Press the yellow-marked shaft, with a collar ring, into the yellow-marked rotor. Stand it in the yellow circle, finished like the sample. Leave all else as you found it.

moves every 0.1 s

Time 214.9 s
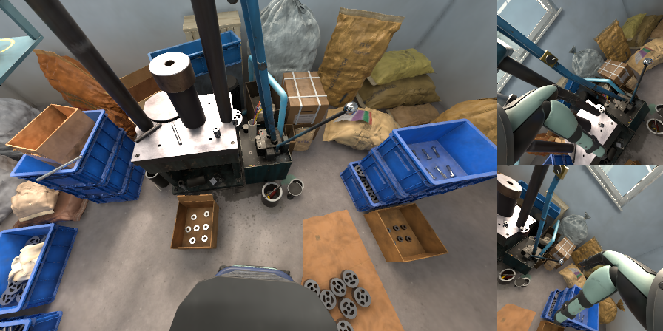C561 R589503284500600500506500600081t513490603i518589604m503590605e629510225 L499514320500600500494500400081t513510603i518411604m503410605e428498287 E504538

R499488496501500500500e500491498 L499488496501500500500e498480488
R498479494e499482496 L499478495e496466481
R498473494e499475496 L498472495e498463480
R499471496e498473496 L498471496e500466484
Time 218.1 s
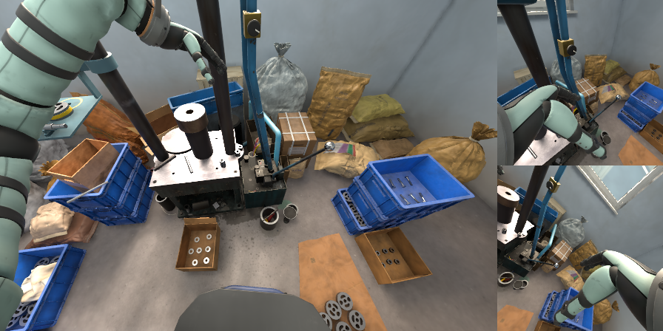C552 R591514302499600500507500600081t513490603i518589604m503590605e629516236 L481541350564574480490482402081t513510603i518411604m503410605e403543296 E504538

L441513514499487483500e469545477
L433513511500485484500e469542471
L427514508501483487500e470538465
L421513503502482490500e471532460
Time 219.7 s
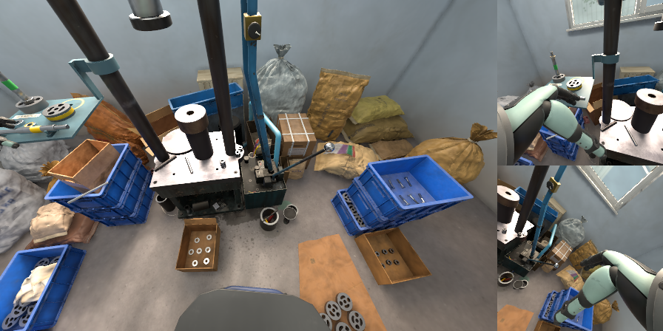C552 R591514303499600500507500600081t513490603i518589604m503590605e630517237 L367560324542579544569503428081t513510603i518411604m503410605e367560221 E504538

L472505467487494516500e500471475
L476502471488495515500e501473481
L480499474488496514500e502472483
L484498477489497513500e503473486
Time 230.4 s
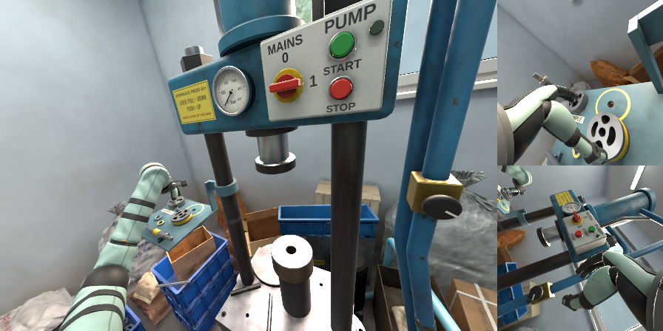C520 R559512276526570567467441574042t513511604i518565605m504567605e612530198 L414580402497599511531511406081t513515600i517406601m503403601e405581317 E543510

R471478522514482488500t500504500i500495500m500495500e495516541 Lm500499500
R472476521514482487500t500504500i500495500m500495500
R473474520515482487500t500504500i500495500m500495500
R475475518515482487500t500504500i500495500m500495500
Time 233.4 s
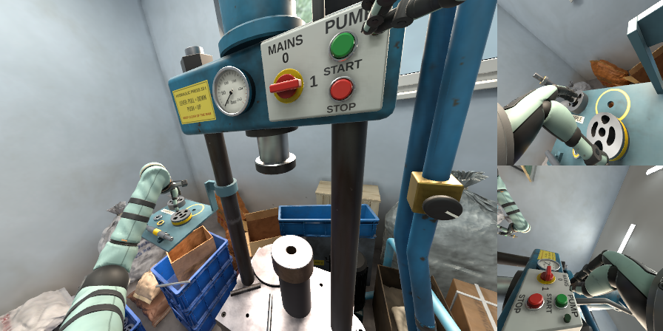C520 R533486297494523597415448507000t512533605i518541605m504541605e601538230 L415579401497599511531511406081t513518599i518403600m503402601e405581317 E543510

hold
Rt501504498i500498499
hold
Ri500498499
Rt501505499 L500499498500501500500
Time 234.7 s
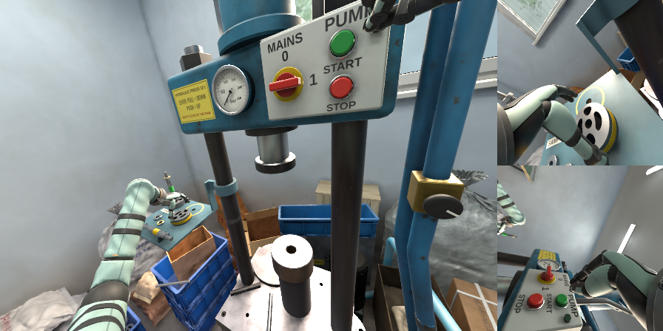C520 R533485296494523597415448507000t512533605i518540605m504541605e601537230 L414590400503599512476512404081t513518599i518403600m503402601e404590312 E543510

L500517498500506500500
L500515498
L500508498
hold
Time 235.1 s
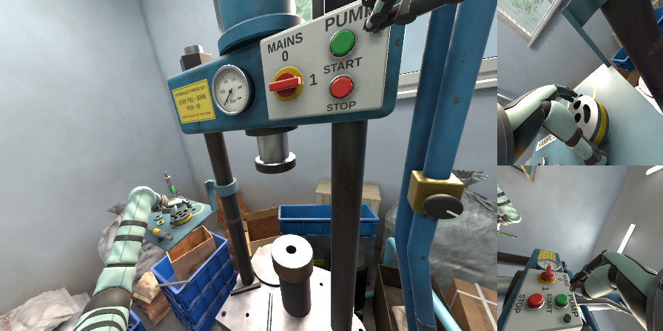C520 R533485296494523597415448507000t512532604i518540605m504540605e601537230 L414597400503599511471512405081t513518599i518403600m503402601e405593311 E543510

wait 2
L500498499
Rt500504499 L500500499
Ri501501500 L500501499
L500502498
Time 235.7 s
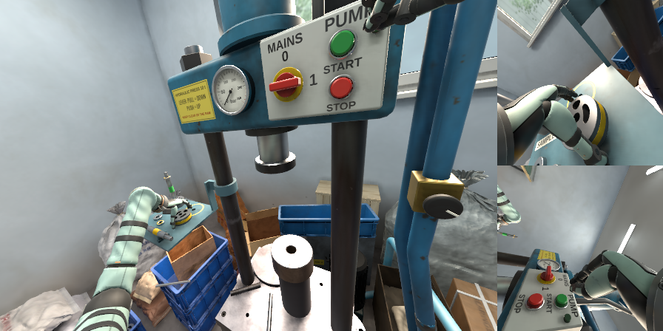C520 R533485296494523597415448507000t512532604i518540605m504540605e601537230 L414598400503599511471512405081t513518599i518403600m503402601e405594311 E543510

L500502498
Ri500501500 L500502498
L500498499
Lt501501500
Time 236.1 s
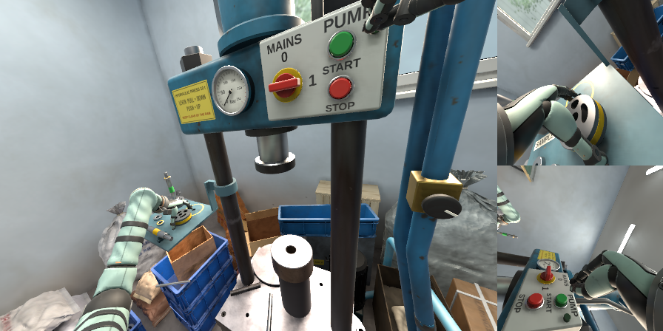C520 R533485296494523597415448507000t512533604i518540605m504540605e601537230 L414598400503599511471511405081t512518599i518403600m503402601e405594311 E543510

hold
hold
hold
L500498498
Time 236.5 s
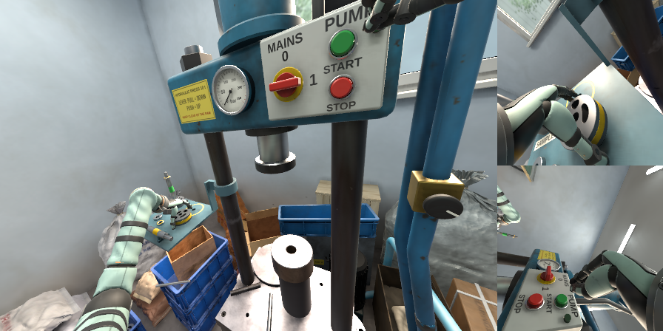C520 R533485296494523597415448507000t512533604i518540605m504540605e601537230 L414598400503599511471512405081t513519599i518403600m503402601e405594311 E543510

Lt500497501i500502501m500503501
L498496499500500500500t500494503i500505503m500505503
L496495498m500505503
L497495498i500505503m500505503
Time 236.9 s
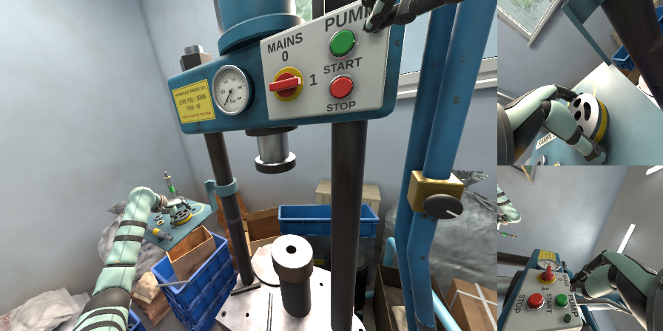C520 R533485296494523597415448507000t512533604i518540605m504540605e601537230 L413597400503599511471511405081t513514601i518407602m503407604e405593311 E543510

Lt500496502i500505503m500505502
Lt500496502i500506502m500505501
Li500506502m500505500
Lt501500500i500501500m500505500
Lt501499500m500505500
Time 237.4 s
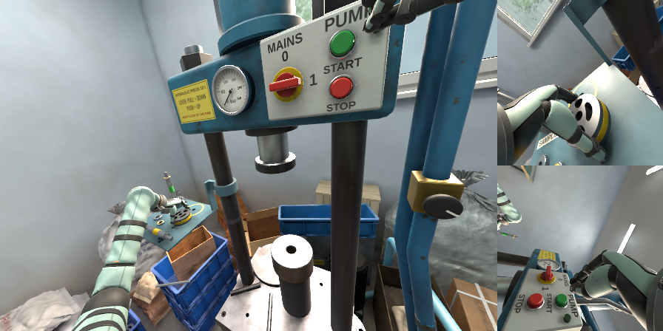C520 R533485296494523597415448507000t512533604i518540605m504540605e601537230 L413597400503599511471512405081t512514602i518410604m504414605e405593311 E543510

Lm500506500
Lm500505500
Lm500505500
Lt500493502i500505501m500502500
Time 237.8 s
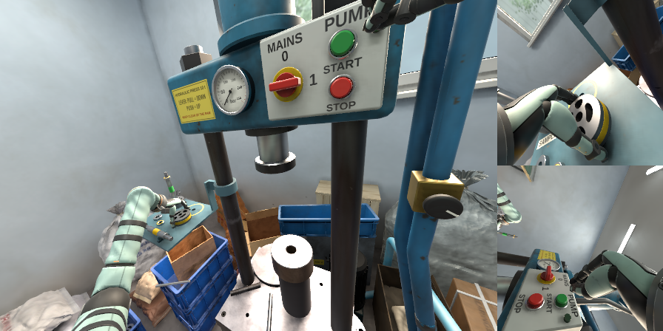C520 R533485296494523597415448507000t512533604i518540605m504540605e601537230 L413597400503599511471512405081t513513602i518412604m504419605e405593311 E543510

Lt500478504i499514503m500506500
Lt501464503i499523504m500511500
Lt502460501i499527503m500514499
hold
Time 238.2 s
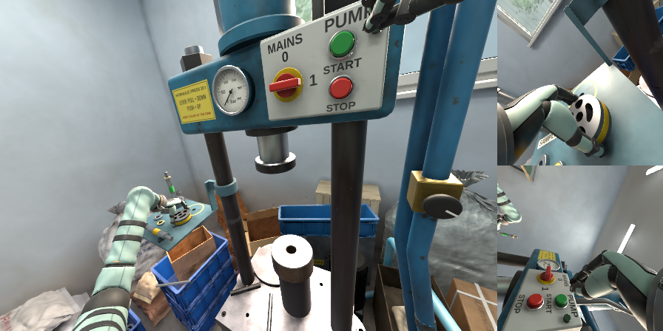C520 R533485296494523597415448507000t512533604i518540605m504540605e601537230 L413597400504599511471512405079t512508603i518414605m503420605e405593311 E543510

hold
Lm501514499
hold
hold
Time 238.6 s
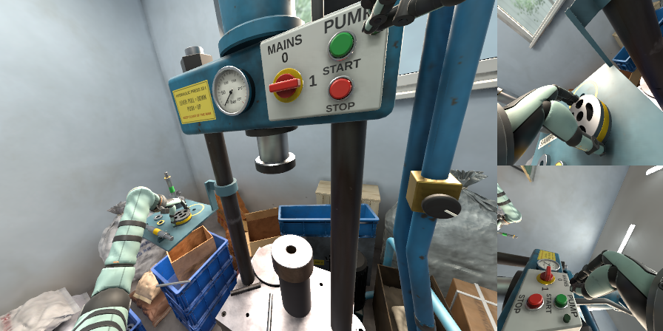C520 R533485297494523597415448507000t512533604i518540605m504540605e601538230 L413596400504599512471513405078t513508604i518414605m503420606e405593311 E543510

L501494500
L502485499
L506475495
L512469488
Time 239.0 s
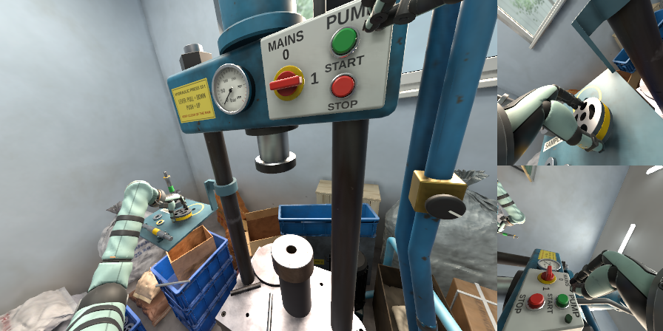C520 R533485296494523597415448507000t512533604i518540605m504540605e601537229 L415589398504599511471512405047t513491606i517434609m503428605e404590311 E543510

L524475476t501461500i499518499m501516498
L534488468t503465486i500529486m500524496
L538497466499501500500t499503499i501505497m500517501e495509489
L524500478t498503502i502506499m500498502
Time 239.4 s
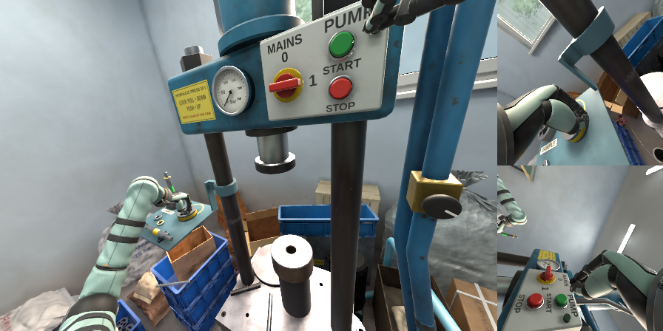C520 R533485297494523597415448507000t512533604i518540605m504540605e601538230 L429585387503599511471512405002t514466602i516453604m504450604e400591308 E543510

L508500492t498508504i503501501m500495502
L501499498t499501502i501505500m500502501
Lt500496500i500505499m500505500
L498497502t500504500i500493500m500503500
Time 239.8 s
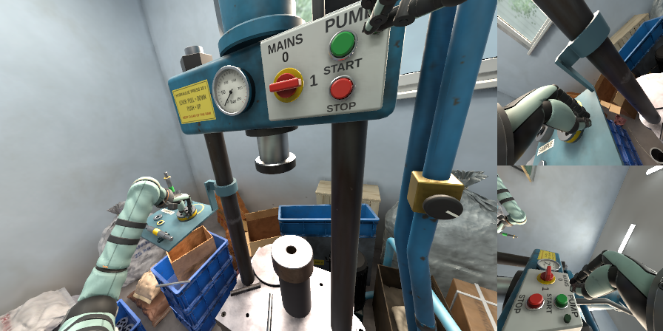C520 R533485297494523597415448507000t512533604i518540605m504540605e601538230 L430586386503599511471511405002t513468605i517458605m504448606e400591307 E543510

L492494512498500501500t500510500i500484500m500494500
L485490524496500501500t500516500i500480500m500488500
L479487535495500501500t500518500i500479500m500485500
L477487538495500502500t500519500i500481500m500483500
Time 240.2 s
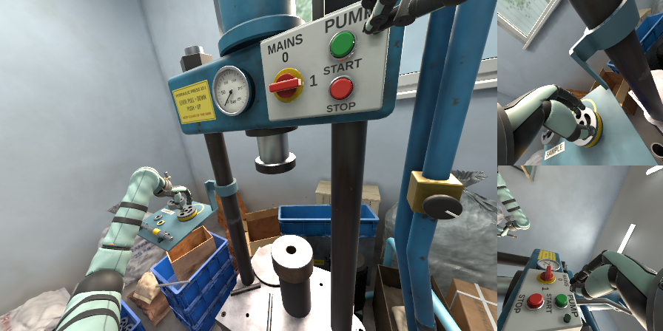C520 R533485297494523597415448507000t512533604i518540605m504540605e601538230 L422582398502600503470504405038t513486605i517435606m504435606e402582314 E543510

L481488530496500502500t500519500i500482500m500483500
L487490519498499502500t500518499i500482499m500482499
L494494508t500518497i500483497m500482498
L498497501t500518494i500484494m500482495
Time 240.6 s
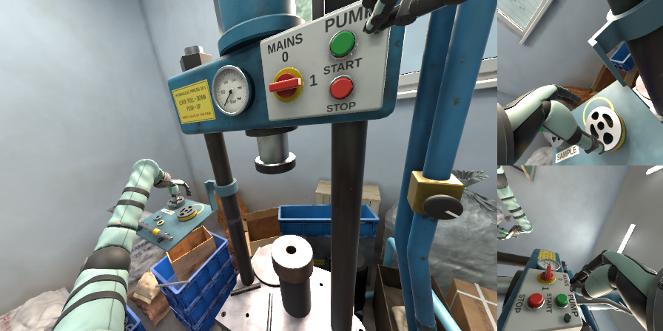C520 R533485296494523597415448507000t512533604i518540605m504540605e601538229 L418580406500600500471500404078t513505604i517415605m504415605e407572321 E543510

Li500488495
L500498499500500500500m500493497
hold
L500498498
hold
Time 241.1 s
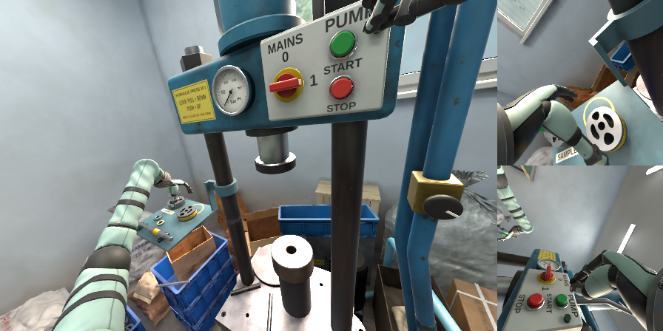C520 R533485296494523597415448507000t512533604i518540605m504540605e601538230 L417580406500600500471500404081t513518599i518403600m504402601e407572321 E543510

Lt500501500
L500502498502500499500
L501514497505500498500e501524495
L502524496508500498500
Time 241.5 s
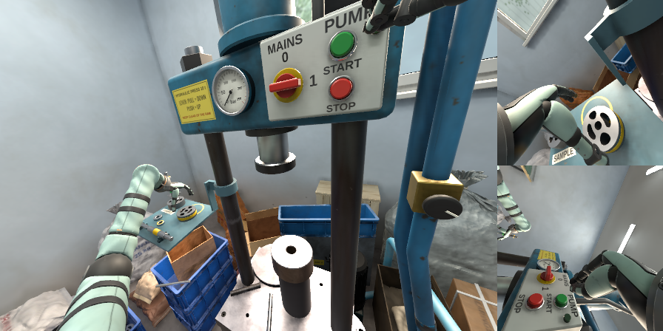C520 R533485296494523597415448507000t512533604i518540605m504540605e601538230 L418584406502600505471505405081t513519599i518403600m504402601e407576320 E543510

L501527496507500498500
L500526497505500498500
L500522498
L500516498
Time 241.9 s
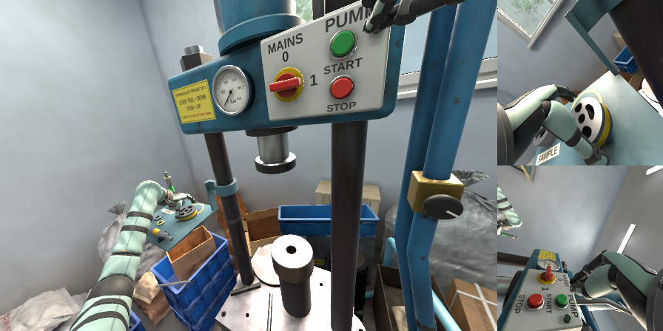C520 R533485296494523597415448507000t512533604i518540605m504540605e601537230 L418596405504599511471512405081t513519599i518403600m504402601e406589315 E543510

L501507498
hold
L500498498
hold
Lt500495502i500506503m500504502
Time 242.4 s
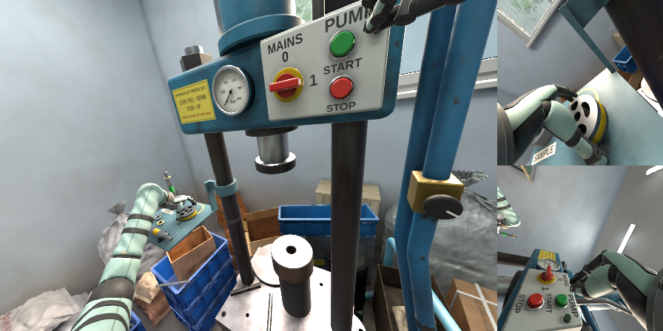C520 R533485296494523597415448507000t512533604i518540605m504540605e601538230 L418597405504599511471512405081t513519599i518403600m504402601e406590314 E543510

L500498499t500494503i500508504m500505503
Lm500505503
Lt500496502i500506503m500505503
Lt500494503m500505502
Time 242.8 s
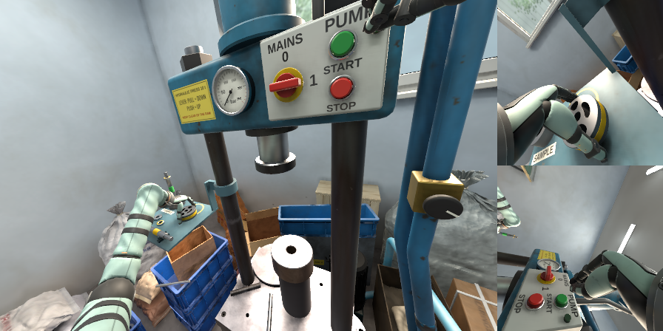C520 R533485296494523597415448507000t512533604i518540605m504540605e601538230 L418597405504599511471512405081t512513602i517411604m504409605e406590314 E543510

Li500503501m500506501
Lt500499500i500499499m500505500
Lm500505500
Lm500505500
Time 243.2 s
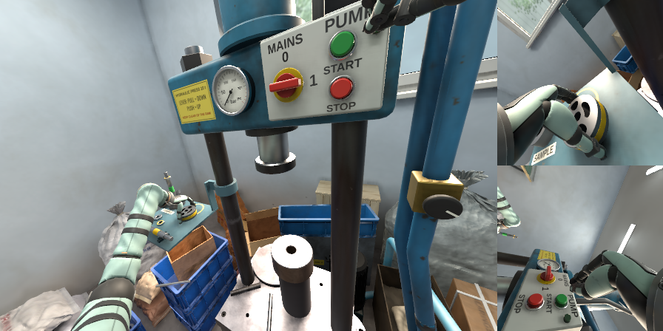C520 R533485296494523597415448507000t512533604i518540605m504540605e601538230 L418597405504599511471512405081t512511603i518410603m504415605e406590314 E543510

Lt500501500i500498499m500505500
Lt501500500m500501500
Lt500484503i500509502m500505500
Lt501468503i500519504m500510500
Lt501461501i499524504m500515500
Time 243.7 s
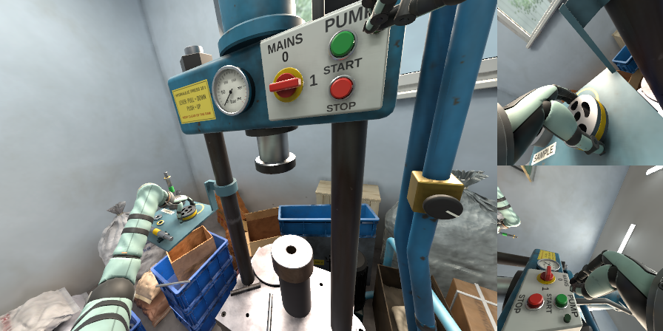C520 R533485296494523597415448507000t512533604i518540605m504540605e601538230 L418597405504599511471512405077t513505604i518415605m503417605e406590314 E543510

Li499520502m500517499
Lt501459498i499527502m500524497
Lm501524497
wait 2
L500490499
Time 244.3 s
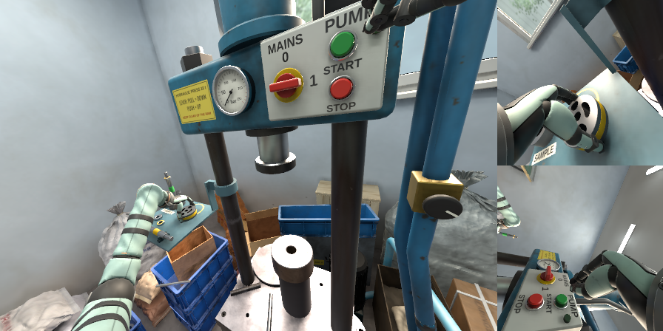C520 R533485297494523597415448507000t512533604i518540605m504540605e601538230 L418597405504599512471512405075t513505604i518417605m503418605e406590314 E543510

L500481499
L501475498
L501473496
L500480497
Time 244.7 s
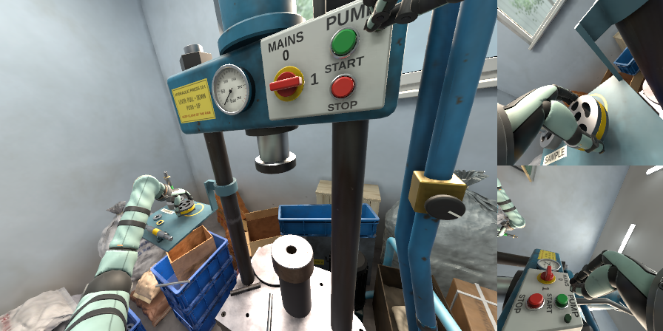C520 R533485296494523597415448507000t512533604i518540605m504540605e601537229 L418589405504599511471512405075t513505604i518417605m503418605e405585315 E543510

Lt500459498i499525502
hold
L501496498
hold
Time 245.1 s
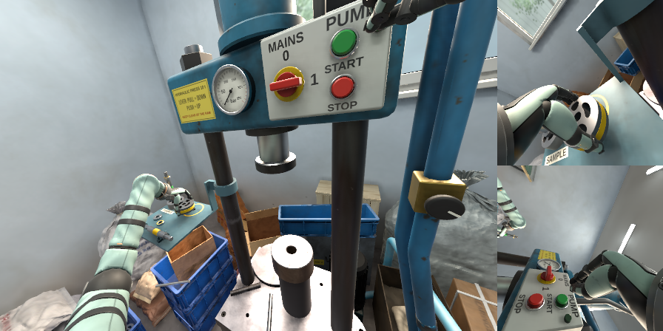C520 R533485296494523597415448507000t512533604i518540605m504540605e601537229 L418589405504599511471512405075t512505604i518417606m503418605e406584316 E543510

L501494496
L507493488
L513493479
L519491470
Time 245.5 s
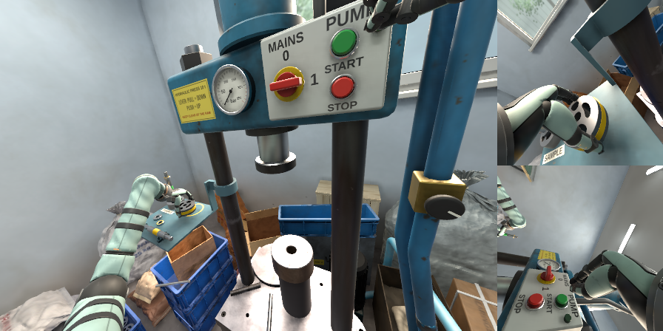C520 R533485296494523597415448507000t512533604i518540605m504540605e601537229 L422587399504599511471512405075t512505604i518417606m503418605e404586313 E543510

L525490464e492510487
L528491462500501500500e493510487
L530493463499502500500
L533495465499503500500
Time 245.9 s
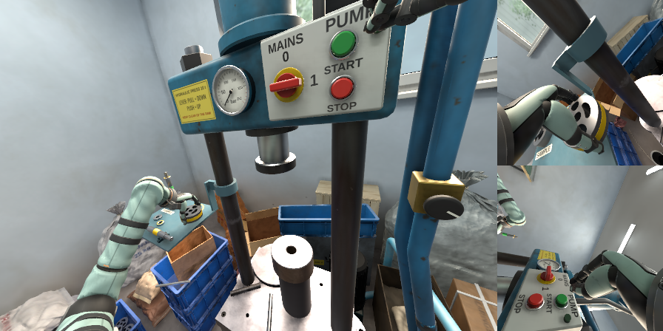C520 R533485296494523597415448507000t512533604i518540605m504540605e601538229 L435586384503599512470512406075t512505604i518417606m503418605e400590307 E543510

L536498467499504500500
L538501470499505500500e499503497
L539503473500506500500
L541506477500507499500
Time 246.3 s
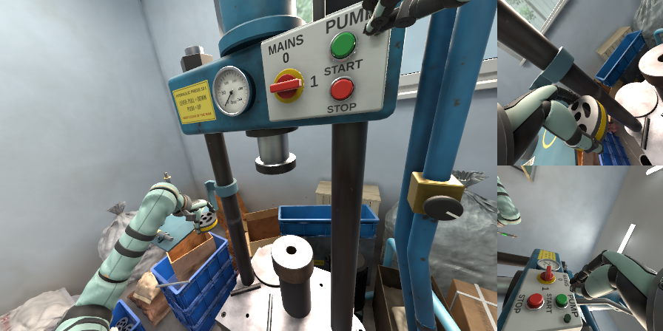C520 R533486297494523597415448507000t512533604i518540605m504540605e601538229 L452588373504599511462512408075t512505604i518417606m503418605e398592305 E543510

L542508481499508499500
L542510484499508500500e512504511
L543511487500507500500e516507513
L544513490500506500500e516507514
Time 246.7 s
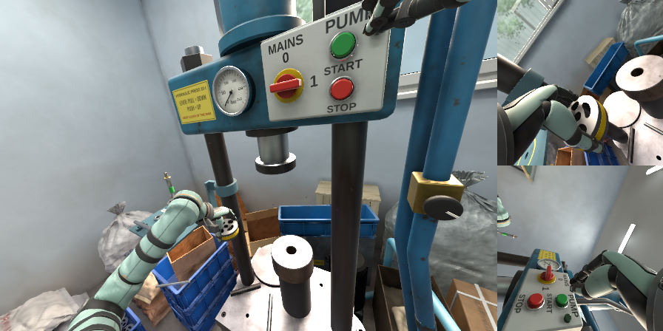C520 R533486297494523597415448507000t512533604i518540605m504540605e601538229 L471595367505599510453511413075t512505604i518417606m503418605e403593309 E543510

L543513493500505500500
L543514496500504499500
L543515499500503499500t502459498i497525501m502523497
L543516501e532513515
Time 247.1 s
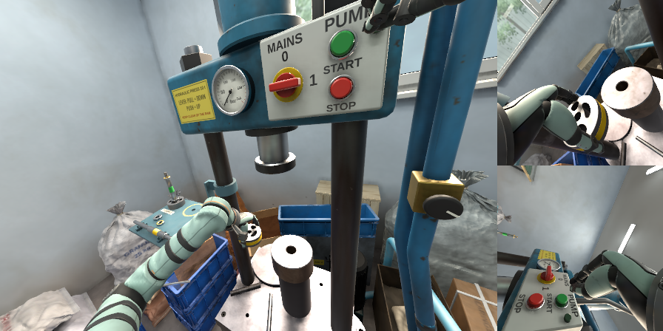C520 R532485296494523597415448507000t512533604i518540605m504540605e601537229 L489603366505599509448511415075t512505604i518417606m503418605e412595316 E543510

L542517503
L542517505501501500500
L541517505
L537516504
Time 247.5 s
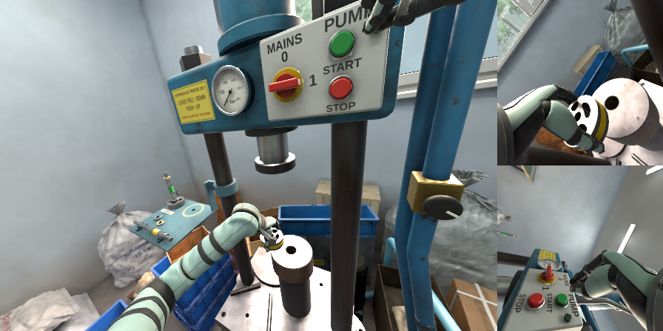C520 R532485296494523597415448507000t512533604i518540605m504540605e601537229 L507613369505599509448511416075t513505604i517417605m504418605e427601320 E543510

L531515503
Ri500502500 L526514503
L521513502
Rt500503499 L517511502
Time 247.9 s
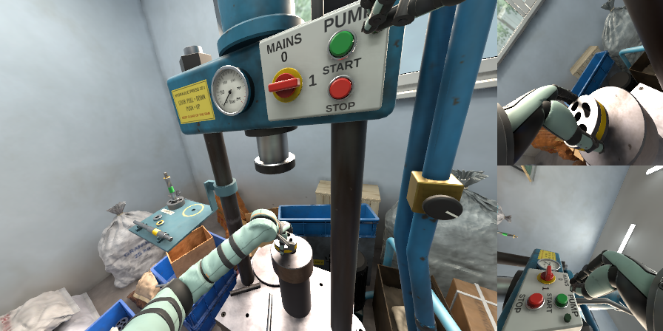C520 R532485296494523597415448507000t511533604i518540605m504540605e600537229 L518621371505599510448511416075t513505604i517417605m504418605e437605321 E543510

L512509501
L507503500
hold
hold
Lt500459498
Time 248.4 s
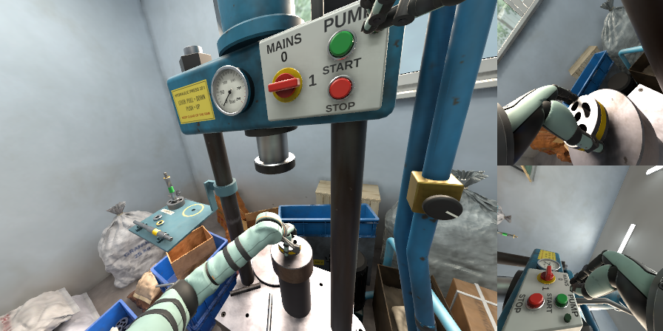C520 R532485296494523597415448507000t511532604i518540605m504540605e600537229 L521623371506599510448511416075t513505604i517417605m504418605e440607321 E543510

hold
hold
L500497498
Rt501504499 L501498497
L501499497
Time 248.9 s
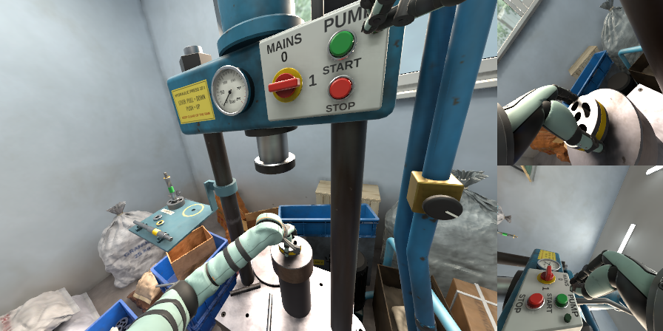C520 R532485296494523597415448507000t511533604i518540605m504540605e600537229 L521624371506599510448511416075t513505604i517417605m504418605e440607321 E543510

L501499497
L501499497
L501500497
L500501498t499460499i499523502m501524498
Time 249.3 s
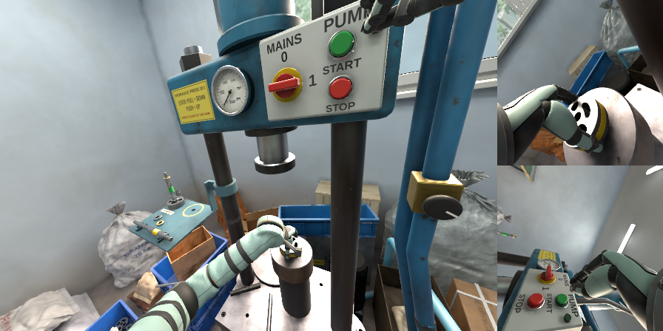C520 R532485296494523597415448507000t512533604i518540605m504540605e600537229 L521626371506599510447511416075t513505604i517417605m504418606e440608320 E543510

L500500499
L500500498
L500502498
L500496499
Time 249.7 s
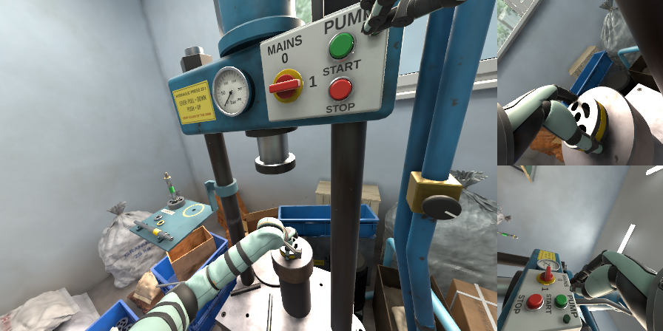C520 R532485297494523597415448507000t512533604i518540605m504540605e601538230 L521627371506599511448512416075t512506604i518417606m503418606e440608320 E543510

hold
hold
hold
hold
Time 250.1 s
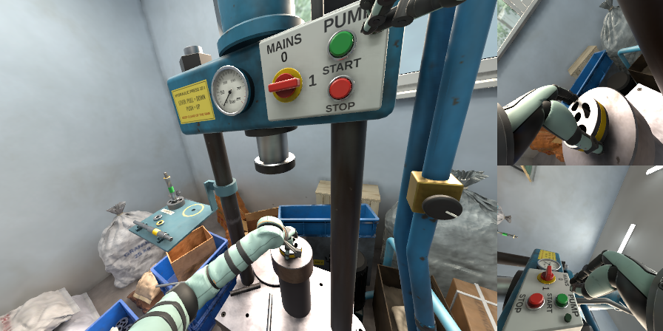C520 R532485297494523597415448507000t512533604i518540605m504540605e600537230 L521627371506599510448512416075t512506604i518417606m503418606e440608320 E543510

hold
L500498498t500471501i499516502m501516499
Lt500492501i500505501m500505500
Lt500501500i500499500m500499500
Lt500501500i500499500m500499500
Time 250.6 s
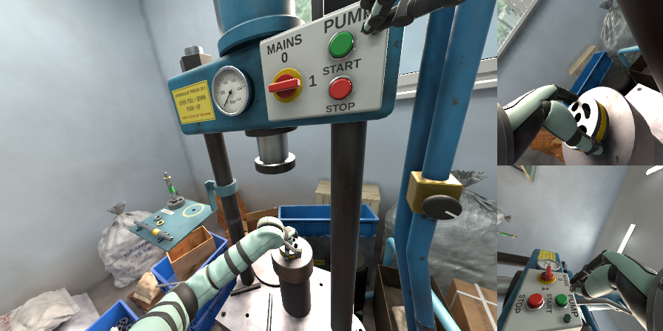C520 R532485297494523597415448507000t512533604i518540605m504540605e601537230 L521627371506599510448512416078t512508603i518416606m503418606e440608320 E543510

Lt500501500i500499500m500498500
Lt500501500i500499500m500498500
Lt500504499i500495498m500493499
Lt501507497i500491496m500490497
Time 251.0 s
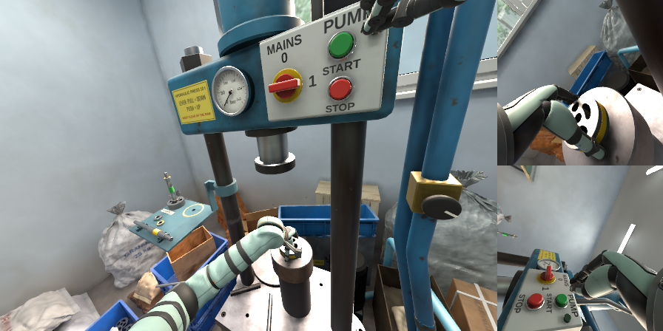C520 R532485297494523597415448507000t512533604i518540605m504541605e600538230 L521627371506599510447512416081t512513602i518411604m503412606e440608320 E543510

Lt501506497i500490495m500492497
Lt501503498i500489494
Lt500499500i500496497m500498499
Li500500499
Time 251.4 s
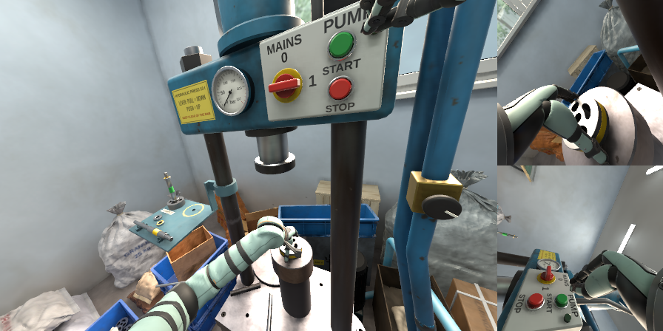C520 R532485297494523597415448507000t512533604i518540605m504541605e600537230 L521627371506599510447511416081t513516601i518406602m503406603e440608320 E543510

hold
Li500499499
L500496499
L500489499498500501500i500497498
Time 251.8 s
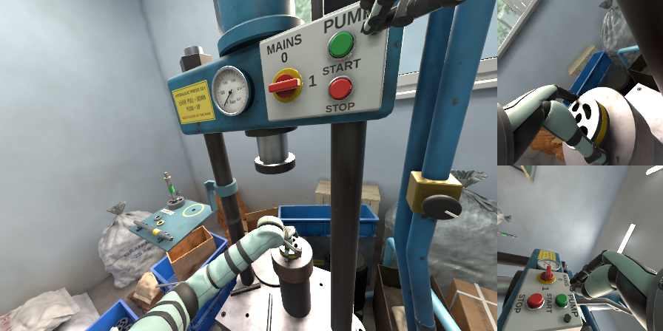C520 R532485297494523597415448507000t512533604i518540605m504541605e600537230 L521626371505599509447511416081t512516601i518409603m503405603e440608320 E543510

L500482499496500502500
L500477499495500503500
L501474500495500503500
L501478500495500503500
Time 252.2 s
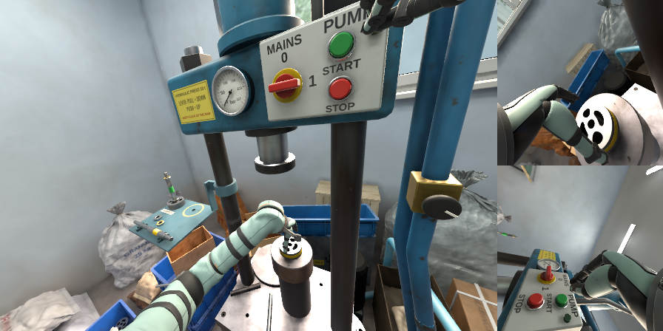C520 R532485297494523597415448507000t512533604i518540605m504540605e600537230 L521617371501600502447502415081t512516601i517409603m503405603e444603324 E543510

L500485499497500502500
L500491499499500501500
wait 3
Rt500503499
hold
